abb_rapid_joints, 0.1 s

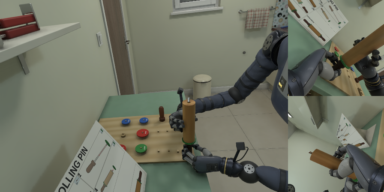R joints 18 24 -33 92 134 -53 6, 442 11 185, -51 80 31, 84 54 1, 42, tips 15 15 125, 23 72 126, 6 72 125, -10 42 56, -22 42 51. L joints -25 2 -21 112 -70 -1 150, 436 18 62, 56 -83 -5, -83 -56 -2, 18, tips 15 -29 124, 24 -62 125, 6 -62 125, -10 -43 56, -22 -42 50. Torso joints 729. Base. Camera 447 639 629, 21 -87 -45, -98 -17 -11
T_ROB_R: MoveAbsJ [18.1,24.1,-33.3,92.2,134.3,-53.2,5.6], vmax, fine, tool0;
T_ROB_R: g_MoveTo 42.4;
T_ROB_R: Set_thumb [14.6,14.8,124.5];
T_ROB_R: Set_index [23.4,72.2,125.9];
T_ROB_R: Set_middle [5.8,72.3,125.4];
T_ROB_R: Set_ring [-9.9,42.5,56.2];
T_ROB_R: Set_little [-21.6,41.7,50.8];
T_ROB_L: MoveAbsJ [-24.6,1.6,-20.7,112.5,-70.1,-1.2,150.1], vmax, fine, tool0;
T_ROB_L: g_MoveTo 18.3;
T_ROB_L: Set_thumb [15.4,-28.6,123.8];
T_ROB_L: Set_index [23.7,-61.6,125.3];
T_ROB_L: Set_middle [6.2,-62.2,125.3];
T_ROB_L: Set_ring [-10.4,-43.1,55.6];
T_ROB_L: Set_little [-22.2,-41.9,50.4];
Set_torso [728.9];
Set_base [0.0,0.0,0.0];

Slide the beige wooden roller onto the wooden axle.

T_ROB_R: MoveAbsJ [18.1,24.1,-33.3,92.1,134.2,-53.2,5.6], vmax, fine, tool0;
T_ROB_R: g_MoveTo 47.1;
T_ROB_R: Set_thumb [14.6,11.8,124.5];
T_ROB_R: Set_index [23.4,75.2,125.9];
T_ROB_R: Set_middle [5.8,75.2,125.4];
T_ROB_R: Set_ring [-10.0,42.7,56.0];
T_ROB_R: Set_little [-21.2,41.7,50.7];
T_ROB_L: MoveAbsJ [-24.5,1.7,-20.7,112.2,-70.1,-1.4,150.0], vmax, fine, tool0;
T_ROB_L: g_MoveTo 3.4;
T_ROB_L: Set_thumb [12.9,-44.7,118.7];
T_ROB_L: Set_index [22.3,-53.5,122.9];
T_ROB_L: Set_middle [5.3,-53.0,122.1];
T_ROB_L: Set_ring [-10.6,-43.4,55.5];
T_ROB_L: Set_little [-21.8,-41.9,50.3];
